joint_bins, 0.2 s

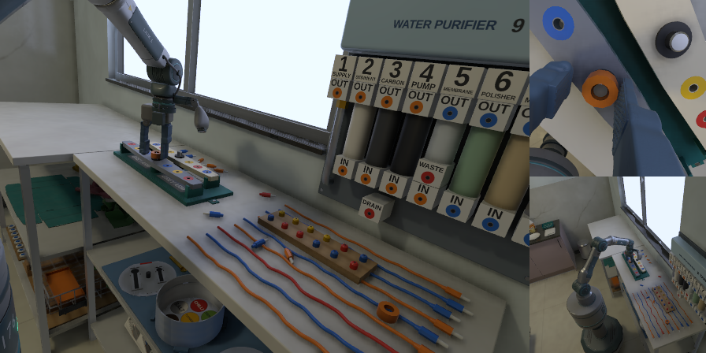R joints -44 40 85 0 55 167, 483 432 910, 0 0 -100, 84 -54 0, 45. Torso joints 134. Base. Camera 292 -493 1197, 50 80 -33, 87 -48 15

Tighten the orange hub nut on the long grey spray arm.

128 128 127 127 128 123 128 128 128 128 128
